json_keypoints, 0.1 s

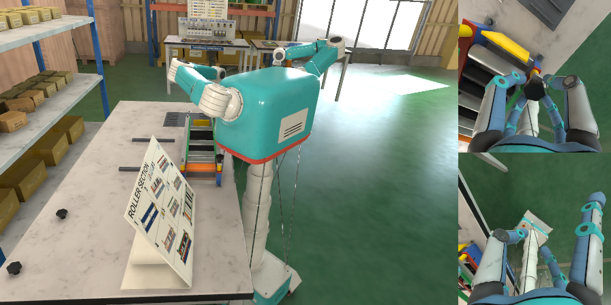R 273 -423 1067, 1 1 -100, -99 12 -1, 32, tips 0 -23 123, 92 0 112, 0 23 123, -94 0 111. L 402 -87 985, 0 0 -100, 62 -79 0, 40, tips 0 27 123, 27 0 123, 0 -27 123, -26 0 123. Base. Camera -653 960 1586, 58 -65 -49, -72 -69 6
{"right": {"points": [272.2, -423.6, 1187.4, 298.8, -425.8, 1067.6, 247.3, -419.6, 1067.3], "thumb": [0.0, -22.5, 123.2], "index": [92.2, 0.0, 112.0], "middle": [0.0, 22.7, 123.0], "ring": [-93.8, 0.0, 110.7]}, "left": {"points": [401.5, -86.9, 1105.5, 420.5, -110.5, 985.5, 383.3, -63.3, 985.4], "thumb": [0.0, 26.9, 123.2], "index": [26.6, 0.0, 123.3], "middle": [0.0, -26.6, 123.5], "ring": [-26.1, 0.0, 122.8]}, "base": [0.0, 0.0, 0.000]}

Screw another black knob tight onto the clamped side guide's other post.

{"right": {"points": [272.3, -423.4, 1187.4, 299.1, -425.7, 1067.6, 247.2, -419.5, 1067.3], "index": [96.1, 0.0, 108.1], "middle": [0.0, 23.3, 122.6], "ring": [-96.9, 0.0, 107.6]}, "left": {"points": [402.5, -87.3, 1106.3, 430.1, -99.4, 986.4, 375.5, -74.8, 986.3], "thumb": [0.0, 27.1, 123.5], "index": [26.1, 0.0, 123.2], "middle": [0.0, -26.5, 123.6], "ring": [-25.5, 0.0, 122.8]}}
